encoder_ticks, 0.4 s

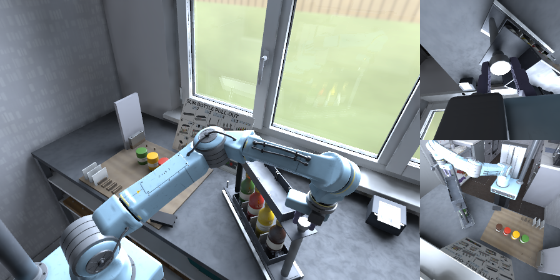R joints 15 70 -96 80 28 126 33, 413 -451 313, 2 3 -100, -9 100 3, 32. Torso joints 588. Base. Camera -81 -438 886, 69 43 -58, 54 -84 1
2223,2848,950,2957,2362,3487,2418,32,588,0,0,2048

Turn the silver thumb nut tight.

2228,2879,899,2970,2363,3549,2560,1,587,0,0,2048
